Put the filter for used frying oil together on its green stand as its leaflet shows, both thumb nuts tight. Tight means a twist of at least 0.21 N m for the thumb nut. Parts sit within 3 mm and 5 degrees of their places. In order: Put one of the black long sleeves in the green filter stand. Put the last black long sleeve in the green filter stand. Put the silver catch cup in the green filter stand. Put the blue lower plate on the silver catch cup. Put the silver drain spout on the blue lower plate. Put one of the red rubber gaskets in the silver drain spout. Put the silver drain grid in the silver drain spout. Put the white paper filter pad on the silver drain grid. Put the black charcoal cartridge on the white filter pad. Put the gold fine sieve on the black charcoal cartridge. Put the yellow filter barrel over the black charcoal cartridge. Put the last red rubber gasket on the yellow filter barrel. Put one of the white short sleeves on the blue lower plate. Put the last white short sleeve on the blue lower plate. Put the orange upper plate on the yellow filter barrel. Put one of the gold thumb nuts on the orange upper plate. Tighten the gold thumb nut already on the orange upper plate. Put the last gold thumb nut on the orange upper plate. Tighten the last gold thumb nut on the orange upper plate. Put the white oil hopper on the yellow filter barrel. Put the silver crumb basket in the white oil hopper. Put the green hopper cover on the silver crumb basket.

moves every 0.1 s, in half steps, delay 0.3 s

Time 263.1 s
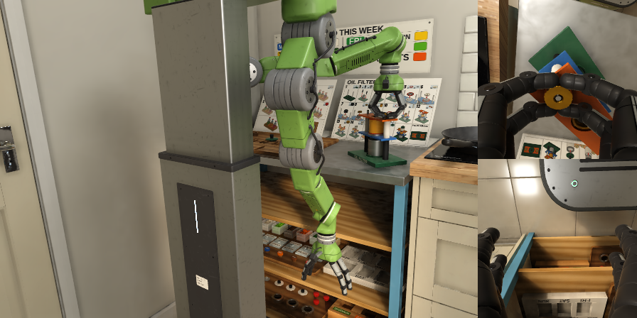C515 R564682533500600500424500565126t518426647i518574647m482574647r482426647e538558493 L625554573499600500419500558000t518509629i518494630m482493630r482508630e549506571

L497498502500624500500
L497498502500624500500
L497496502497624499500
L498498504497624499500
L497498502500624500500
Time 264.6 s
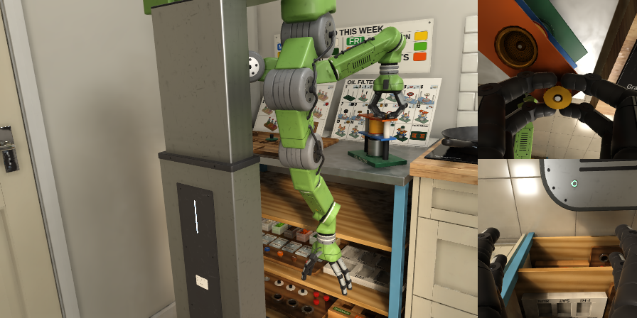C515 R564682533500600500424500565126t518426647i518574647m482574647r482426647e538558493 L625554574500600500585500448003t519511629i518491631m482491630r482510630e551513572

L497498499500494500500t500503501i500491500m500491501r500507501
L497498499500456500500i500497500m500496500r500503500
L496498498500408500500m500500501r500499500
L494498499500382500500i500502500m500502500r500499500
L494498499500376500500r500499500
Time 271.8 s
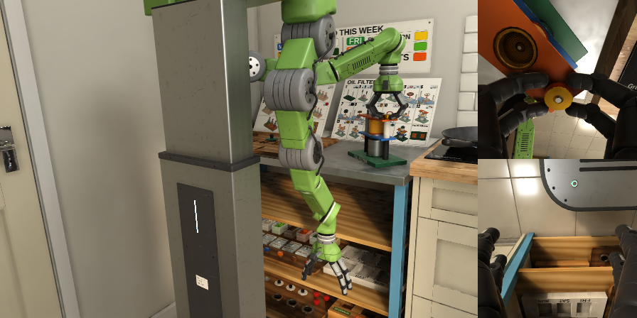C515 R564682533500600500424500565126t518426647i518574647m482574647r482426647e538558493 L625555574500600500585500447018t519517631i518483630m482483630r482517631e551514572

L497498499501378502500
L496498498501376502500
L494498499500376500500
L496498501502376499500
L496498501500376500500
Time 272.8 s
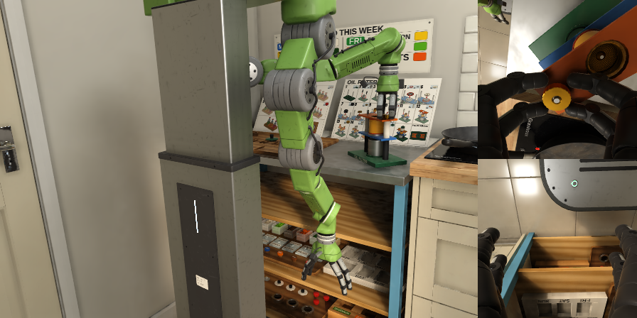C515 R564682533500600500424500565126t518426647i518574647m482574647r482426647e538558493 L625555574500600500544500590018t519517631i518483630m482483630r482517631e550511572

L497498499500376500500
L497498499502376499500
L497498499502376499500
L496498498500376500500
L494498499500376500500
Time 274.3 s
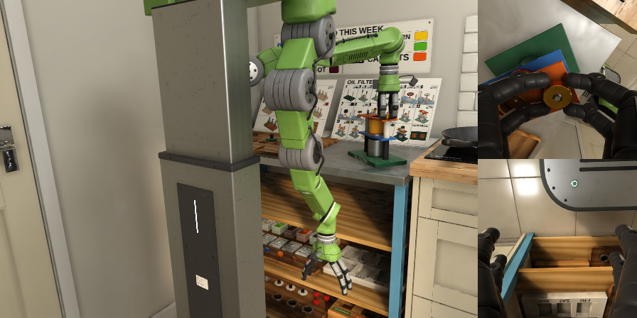C515 R564682533500600500424500565126t518426647i518574647m482574647r482426647e538558493 L624555574499600499486499401012t519514631i518486630m482486631r482514631e548494572

L497498499500470500500i500499500m500501500r500495500
Lm500499500r500495500
Lt500497499i500504498m500504498r500497498
L498498501500502500500t500493496i500510495m500510494r500492494
L497498502500506500500t500488493i500519489m500518489r500485488e503508501
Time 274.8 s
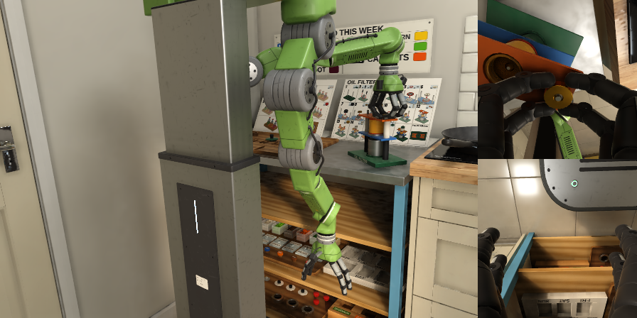C515 R564682533500600500424500565126t518426647i518574647m482574647r482426647e538558493 L624555574500600500551500414010t519515631i518489631m482490631r482508631e547494572

Re499500498 L497498502500518500500t500485490i500524483m500521484r500478483e503520501
L497496499500556500500t500486490i500524481m500522482r500477481
L498496497499594498500t500489493i500520485m500519486r500480485
L496496498499612498500t499490495i500517488m500519487r500479486
Re501498502 L496494498499616498500t499489494i500520486m500521485r500477484e504524499
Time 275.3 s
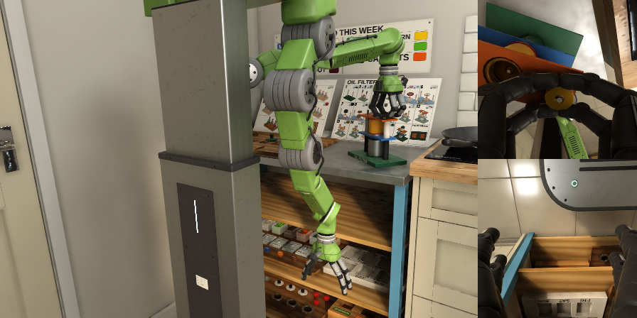C515 R564682533500600500424500565126t518426647i518574647m482574647r482426647e537559493 L624555574499600500546500411000t519508628i518494629m482496628r482506629e548496572

L494496499500618500500t499487492i500523483m500524482r500474481
L494496499500616500500t500486490i500524481m500525480
L496498501500616500500r500474479
L494498499499618498500t500485489i500524480
L494498499497618499500
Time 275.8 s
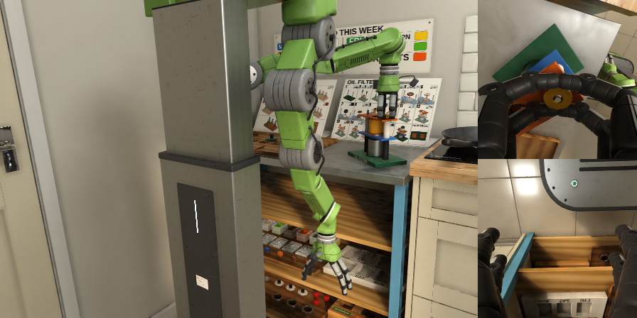C515 R564682533500600500424500565126t518426647i518574647m482574647r482426647e538558493 L625555574499600500446500416000t518506628i518496629m482496630r482505630e548502571

L496498501498616501500
L496498501500616500500
L494498502499614498500
L494498502499598498500
L494498502500580500500
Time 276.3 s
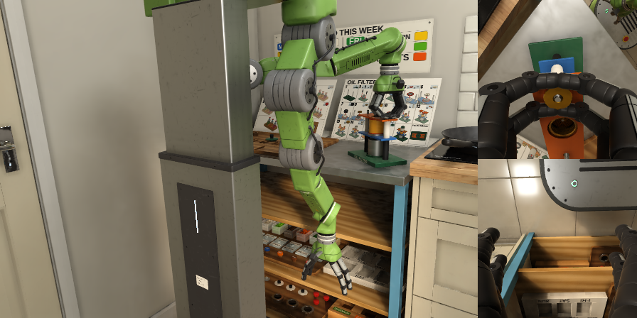C515 R564682533500600500424500565126t518426647i518574647m482574647r482426647e538558493 L625555574499600500400499505000t519505629i518496630m482496630r482505630e549506572

L494498502500568500500
L494498502500566500500
L494498502500568500500
L496498501500568500500
L494498502500568500500
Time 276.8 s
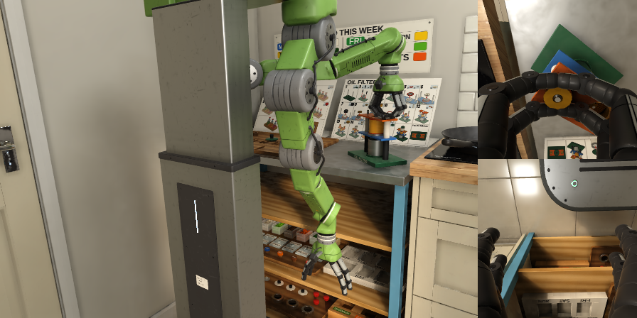C515 R564682533500600500424500565126t518426647i518574647m482574647r482426647e538558493 L625555573500600500433500574000t519505629i518496630m482496630r482505630e549509571

L494498502500568500500
L494498502500568500500t500487490i500523482m500524481r500476481
L494498502500566500500t500485488i500525479m500526479r500474478
L494498502500568500500
L495498503500568500500
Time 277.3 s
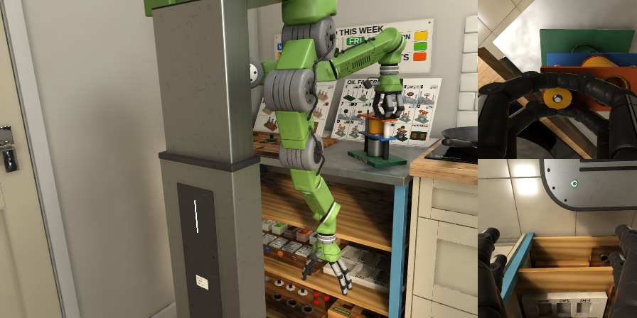C515 R564682533500600500424500565126t518426647i518574647m482574647r482426647e538558493 L625555573500600500488500599000t519505629i518496630m482496630r482505630e550511571

L495498503500568500500r500473478
L495498503500568500500i500525479
L495498503500568500500t499486489i500524481m500523480r500475480
L495500503500568500500t499487490i500523482m500522481r500476481
L497500502500568500500t499488491i500522484m500521483r500477483
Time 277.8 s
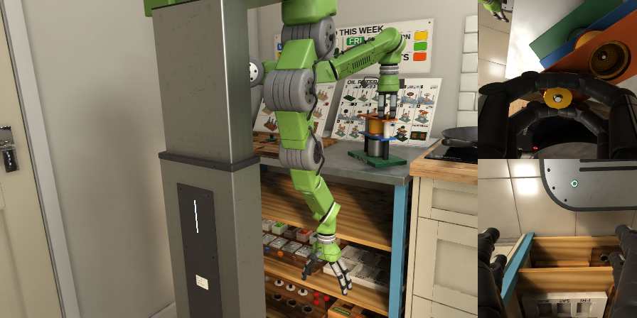C515 R564682533500600500424500565126t518426647i518574647m482574647r482426647e538558493 L625555573500600500547500588000t519504629i518496630m482497631r482506631e550512572

L497498502500568500500t499490492i500520486m500519485r500479485
L497498502500568500500i500519486m500518486
L497500502500568500500t500491493i500518488m500516488r500481487
L497500502500568500500
L496500501500570500500t500492493i500517488m500515488r500482487
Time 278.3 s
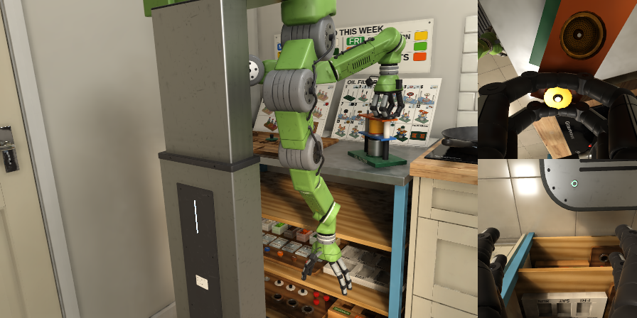C515 R564682533500600500424500565126t518426647i518574647m482574647r482426647e538558493 L625555573500600500586500551000t519504630i518495630m482497631r482506631e550513572

L497500502500570500500t499493494i500515490m500513490r500484489
L497500502500570500500t499495495i500514491m500511491r500485491
L497498502500570500500t499494495i500515491m500511491r500483490
L497498502500566500500
L497500502500544500500t499486487i500530477m500524477r500468476
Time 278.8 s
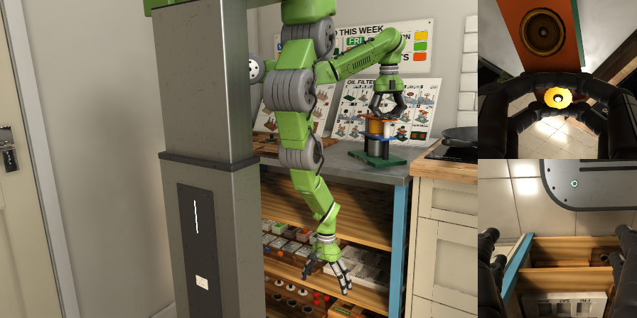C515 R564682533500600500424500565126t518426647i518574647m482574647r482426647e538558493 L625555573500600500599500487000t519503630i518494630m482498631r482507631e551514572

Li500530477
Lm500525477r500467476
Lm500525476
Li500529478r500469478
Lt499493492i500522485m500516484r500475483
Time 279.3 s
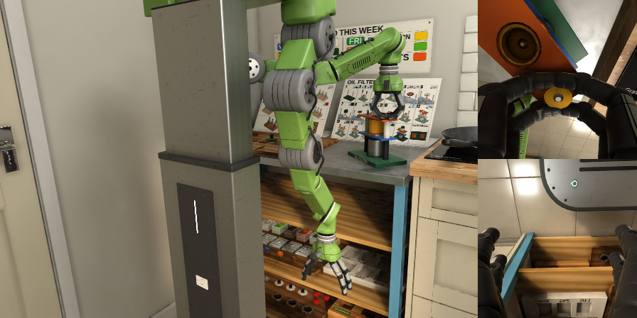C515 R564682533500600500424500565126t518426647i518574647m482574647r482426647e538558493 L625555574500600500588500453000t519501630i518493631m482500631r482509632e551514572

Lt499505497i500505495m500498494r500493494
Lt499515500i500491499m500484498r500507498
Lt499516501i500490500m500481499r500508499
Lt499518503i500490502m500479502
Lt500514503i500492502m500481503r500505501
Lt500508501i500497501m500492501r500502501
L496498498i500499500m500501500
Lt500501500i500501499m500505500
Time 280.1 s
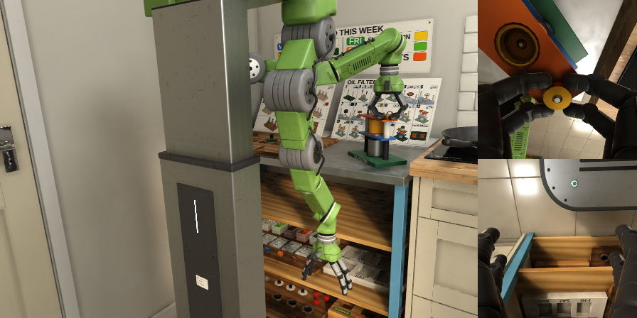C515 R564682533500600500424500565126t518426647i518574647m482574647r482426647e538558493 L625555574499600500588501452015t518516630i518485630m482486629r482515630e551514572

Lt500499501i500501500
Lt500498501i500501500
L496498501t500497500
L496494501t500496500
L496476501t500496500
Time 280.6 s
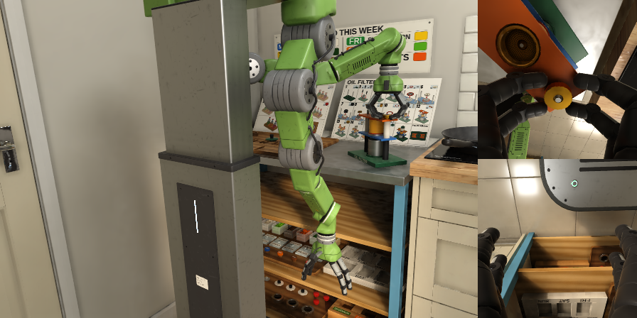C515 R564682533500600500424500565126t518426647i518574647m482574647r482426647e538558493 L625555574500600500588500452025t518523631i518482630m482482630r482517631e551514572

L494458502500498500500
L481464511498482501500
L467484522498462501500t500499499
L457498529498452501500
L447502536498442501500t500505500i500495500m500494500r500505500
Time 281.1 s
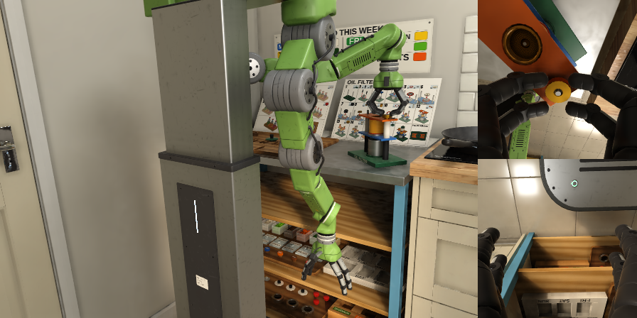C515 R564682533500600500424500565126t518426647i518574647m482574647r482426647e538558493 L625551574500600500588500452019t518518631i518483631m482483630r482517631e551512572

L431508544497424502500t500511501i500489500m500489500r500511500
Re500502500 L419516552496408501500r500510500e421502526
L411520557496400501500
L409520561496396501500
L407522562496394501500t500501499
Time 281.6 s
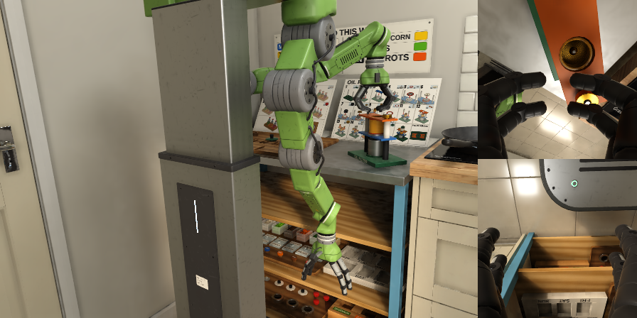C515 R564682533500600500424500565126t518426647i518574647m482574647r482426647e538558493 L613550582500600498600500497027t518522631i518479631m482478630r482522631e542515576

L410522563496394501500t500500499
L410522560497394499500
L410522560498394501500e420522506
Re499500498 L409520561500392500500e428538505
L409520561499392498500
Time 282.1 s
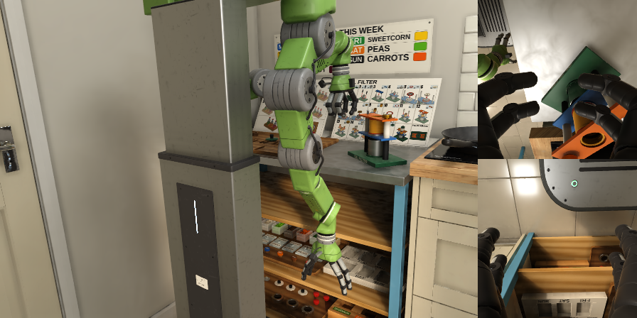C515 R564682533500600500424500565126t518426647i518574647m482574647r482426647e537559493 L593554595505600496570499571040t518528631i518472631m482472630r482528631e518519581

L409522561501394497500
L410522560502394499500
L410522560502394499500
L410520560502392499500
L410522560504392499500
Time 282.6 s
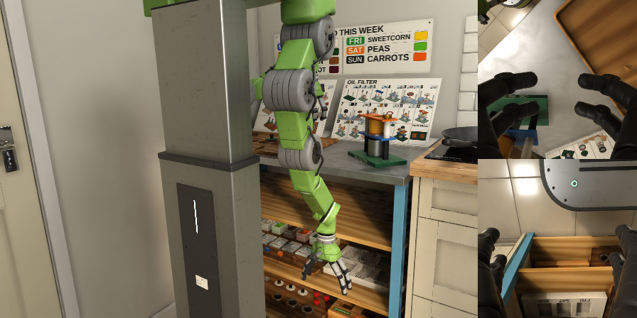C515 R564682533500600500424500565126t518426647i518574647m482574647r482426647e537559493 L571559611509600501482500598040t518528630i518472631m482472630r482528631e498528582

L410522560504394499500
L410522560506394501500
L412520559504394502500
L413522561504394502500
L413522561505394504500
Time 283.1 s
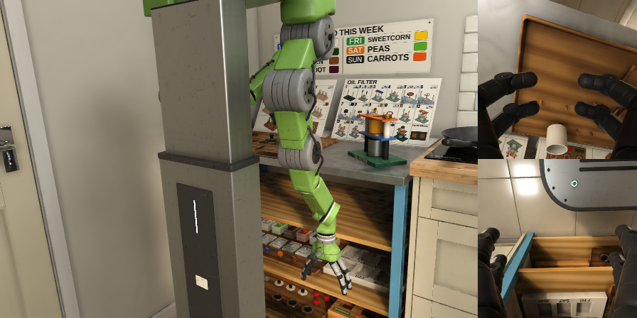C515 R564682533500600500424500565126t518426647i518574647m482574647r482426647e537559493 L545565628505599512406501535040t518528630i518472631m482472630r482528631e485534580

L413520561505394504500
L413518561506394506500
L413520561506394506500
L413520564505394504500
L413520564503394505500
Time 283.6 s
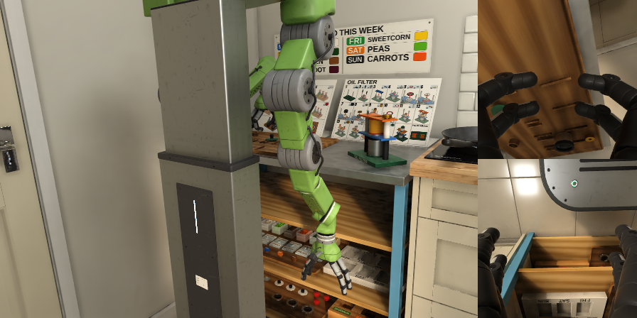C515 R564682533500600500424500565126t518426647i518574647m482574647r482426647e537559493 L525570643492599513412499452040t518528630i518472631m482472630r482528631e481535582

L413520564502394506500
L414520562502396506500
L411520562502396506500
L411518562502396506500
L410518563501394504500
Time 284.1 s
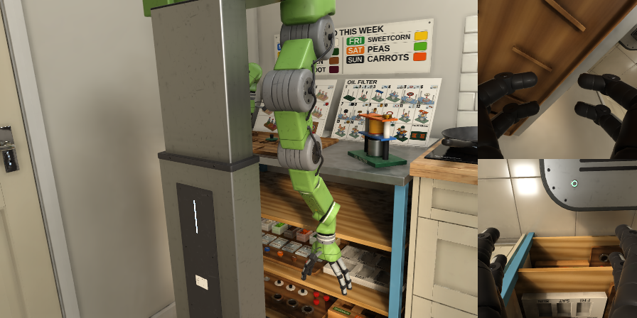C515 R564682533500600500424500565126t518426647i518574647m482574647r482426647e537559493 L502576658480598501489499401040t518528630i518472631m482472630r482528631e481531592

L411518562501396504500
L417518556501406504500
L440512540501432502500
L462506526503456501500
L475502517503468501500
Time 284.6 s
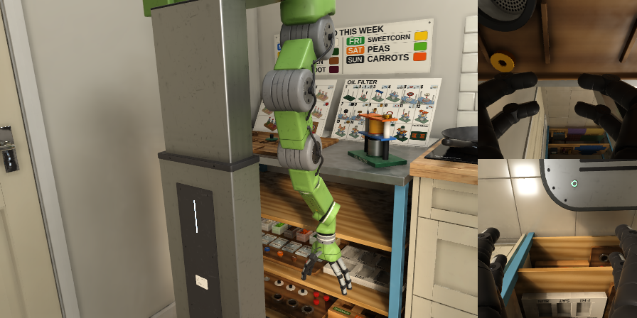C515 R564682533500600500424500565126t518426647i518574647m482574647r482426647e537559493 L477582676485597479580499440040t518528630i518472631m482472630r482528631e476522612

L480502513501474502500
L488500508501484502500
hold
Le500540493
hold
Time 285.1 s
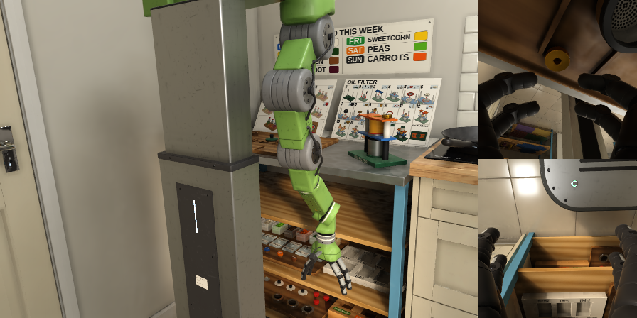C515 R564682533500600500424500565126t518426647i518574647m482574647r482426647e537559493 L467584683495596474598500480040t518528630i518472631m482472630r482528631e470518623

hold
hold
L502498496
L504498495
L504498495
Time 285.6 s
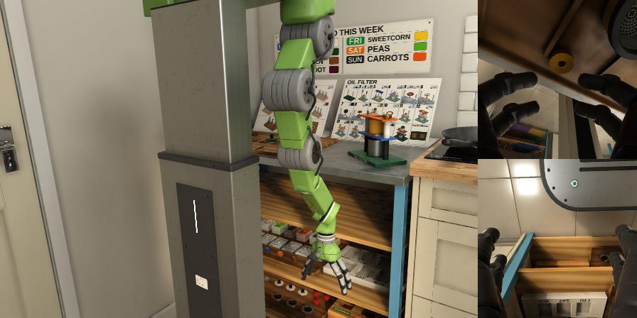C515 R564682533500600500424500565126t518426647i518574647m482574647r482426647e537559493 L466584684495596474598501483040t518528630i518472631m482472630r482528631e470518623

hold
L501498497
hold
Re507490510 L502506499
L502522499502500499500
L502534499
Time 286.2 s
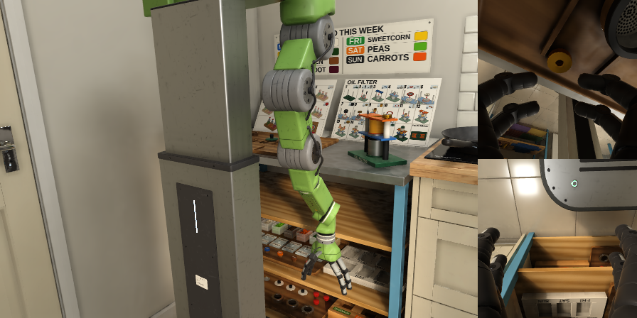C515 R564682533500600500424500565126t518426647i518574647m482574647r482426647e537559493 L467584683495596474598501483040t518528630i518472631m482472630r482528631e470518623

L501538497
L502526499
L501512497
L501502497
Le500532500
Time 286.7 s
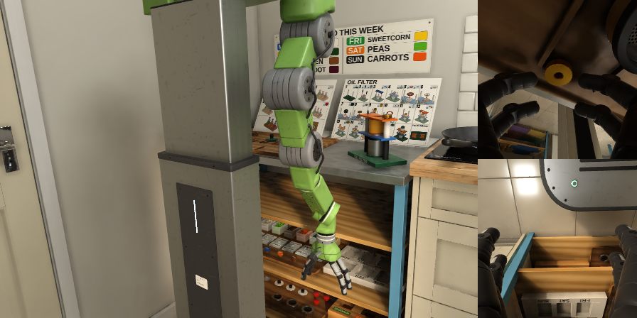C515 R564682533500600500424500565126t518426647i518574647m482574647r482426647e538558494 L467591684495596474598500483040t518528630i518472631m482472630r482528631e470521623

Lt500495500i500504500m500504500r500495500
Lt500490500i500510500m500510500r500489500
Lt500499500i500502500m500501500r500498499
Lt500499499i500504498m500504498r500496498
Lt500497498i500507496m500506497r500494496
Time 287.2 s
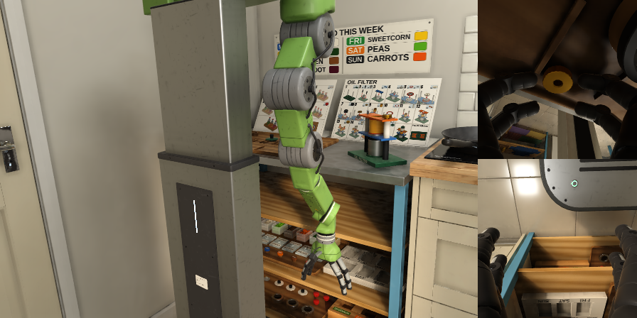C515 R564682533500600500424500565126t518426647i518574647m482574647r482426647e538557494 L467592684495597475598500483040t518528630i518472631m482472630r482528631e470523623

L501498497500502500500i500509496m500508497r500492497
Lt500496499
Lt500495499i500508498m500504499r500496499
Lm500503500r500497500
Lt500494498i500509498m500503500r500497500
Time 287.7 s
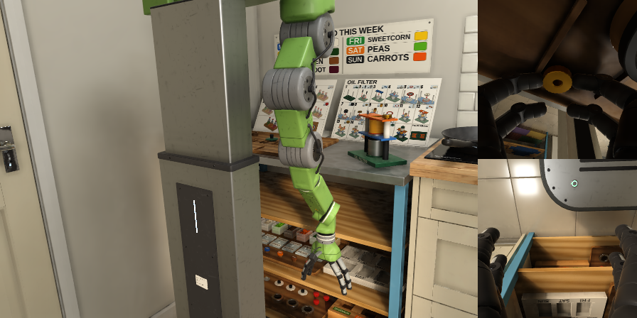C515 R564682533500600500424500565126t518426647i518574647m482574647r482426647e538558494 L467592684495597475598500482026t518521629i518479629m482482628r482517628e470523623

Lt500494498i500510497m500503500r500497500
Lt500493498m500503500
Li500511497r500498500
L507492496499502498500
L519470489499508498500
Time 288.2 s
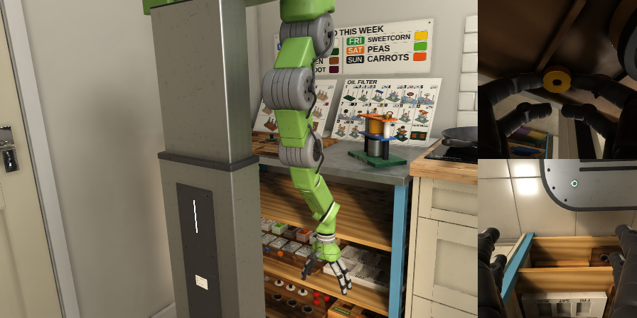C515 R564682533500600500424500565126t518426647i518574647m482574647r482426647e538557494 L467592684495597475598500482024t518519630i518479630m482487627r482513627e470523623

L542454477500520500500
L576454459500536500500t500495497i500509496m500499500r500501500
L600462445500550500500i500510496
L613466439500554500500i500509496
L614466440498554501500
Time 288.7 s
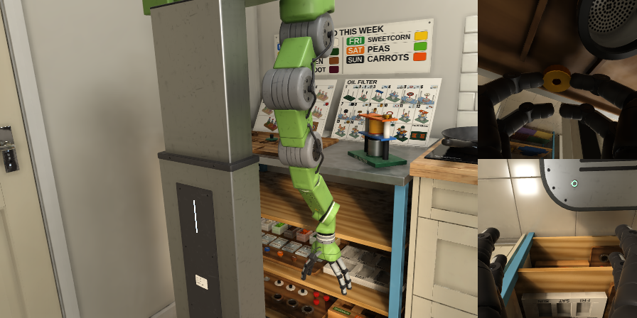C515 R563682533500600500424500565126t518426647i518574647m482574647r482426647e538558494 L473586681493597475596500473024t518519631i518479631m482489627r482510627e472521620

L612468441497554499500
L610468441497556499500
L611468440497554499500i500510495
L611468440499554498500
L614468440499554498500
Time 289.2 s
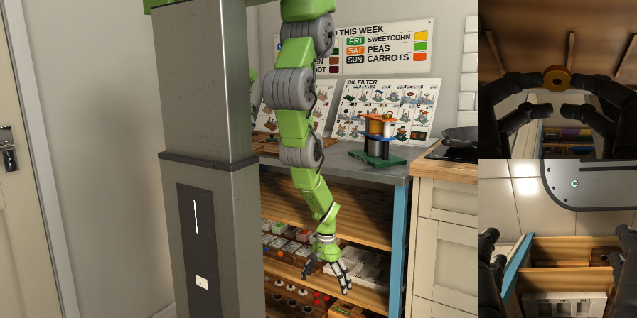C515 R564682533500600500424500565126t518426647i518574647m482574647r482426647e538557494 L501578666482597482573501431024t518519631i518479631m482488627r482511627e484518607

L611468440499554498500t500494497i500510496m500501500
L612466441499554498500
L611468440497554499500
L610468441497554499500
L610468441499554498500
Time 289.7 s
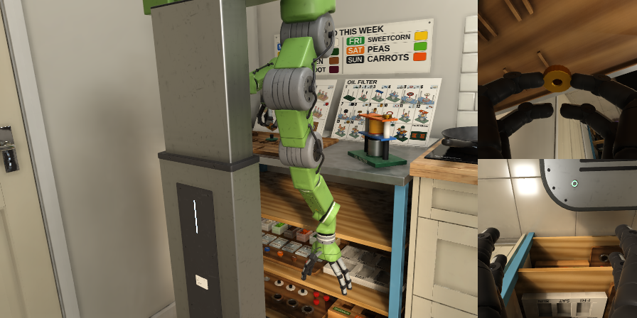C515 R564682533500600500424500565126t518426647i518574647m482574647r482426647e538557494 L530570652476597492532500405024t518519631i518479631m482489627r482511627e494519599

L608468442501554497500
L608468442499554498500
L610468441499554498500
L608468442499552498500
L608468442501552497500
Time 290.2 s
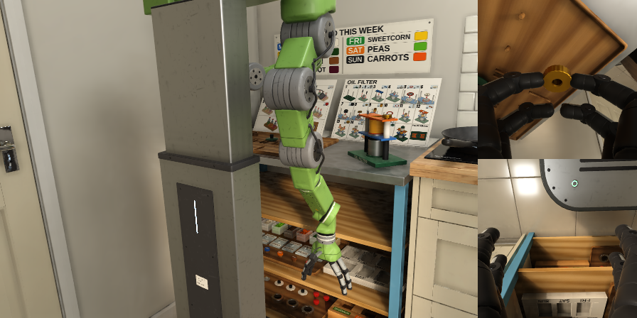C515 R564682533500600500424500565126t518426647i518574647m482574647r482426647e538557494 L556563639474597503488500401024t518519631i518479631m482489627r482511627e509513595

L608468442501554497500
L608466442501554497500
L606466443498554497500
L605468444498554497500
L595472451501548497500
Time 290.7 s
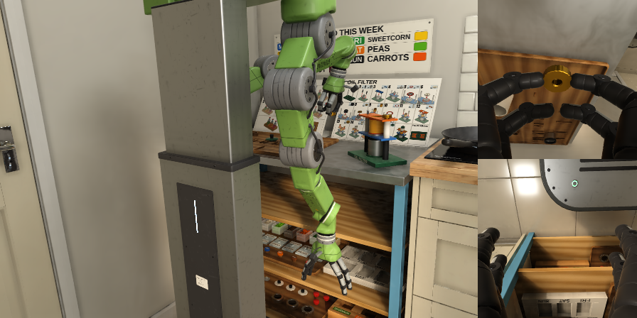C515 R564682533500600500424500565126t518426647i518574647m482574647r482426647e538557494 L588555623478597515439499420024t518519631i518479631m482489627r482511627e528508590

L573476461502538496500
L550482474499528496500
L534488482499520496500
L524492489501512497500
Re502500503 L511494495501506497500e511506498
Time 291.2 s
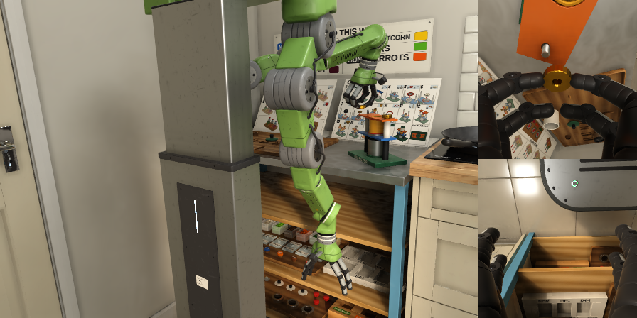C515 R564682533500600500424500565126t518426647i518574647m482574647r482426647e538557494 L612548610486597522413498451024t518519631i518479631m482489627r482511627e545501583

Lt500495498i500509497m500498501r500501501
Lt500496499i500506498m500496502r500503502
Lt500497499i500505498m500495502r500504502
hold
hold
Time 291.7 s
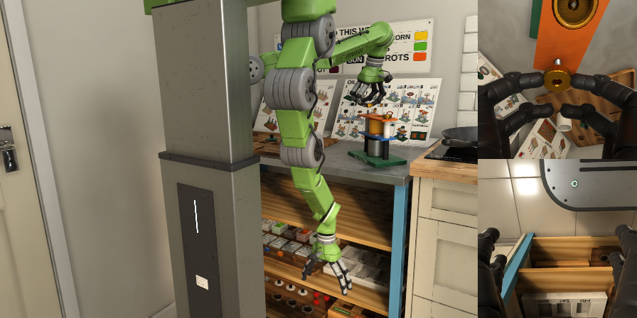C515 R564682533500600500424500565126t518426647i518574647m482574647r482426647e538557494 L617547608489597522409499458024t518519631i518479631m482489627r482511627e549500582

L494500502i499506498
L492500503
Lm500501500
hold
hold
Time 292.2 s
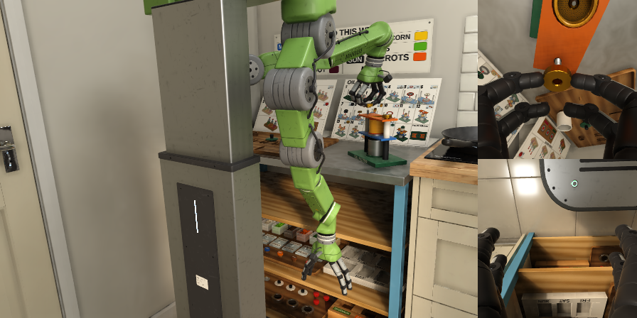C515 R564682533500600500424500565126t518426647i518574647m482574647r482426647e538557494 L617546608489597522409499458025t518520631i518479631m482484629r482515629e549500582

hold
L497502499
L499508498503500501500
L497510499
L497508499
L497510499
L497510499
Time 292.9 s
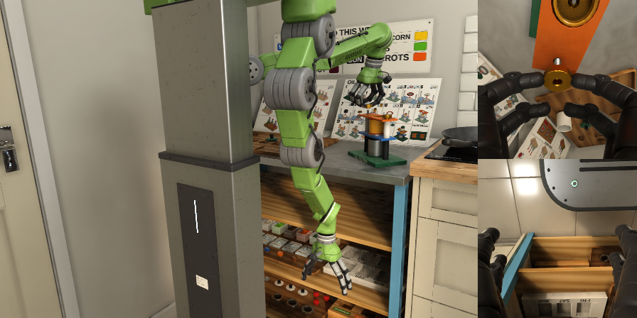C515 R564682533500600500424500565126t518426647i518574647m482574647r482426647e538557494 L617548609489597523409499458025t518520631i518479631m482485629r482515629e549501582

L496510501
L496510501
L497510499
L497508499
Lt501495497i499506497m500501499r500499499
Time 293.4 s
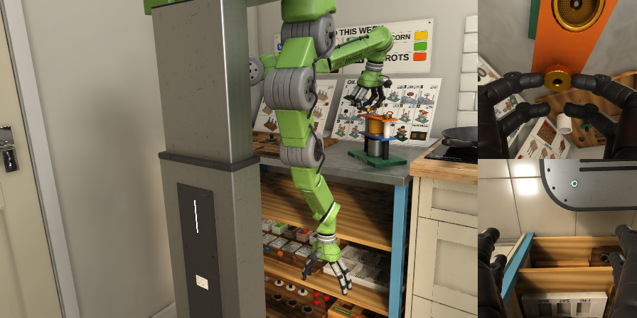C515 R564682533500600500424500565126t518426647i518574647m482574647r482426647e538557494 L617551609488597524409499458025t518520631i518479631m482485629r482515629e549503582

L496498501t501494497i499507497r500498499
Li499507498
Lt500495498i499507498
L497498499i499507498
hold
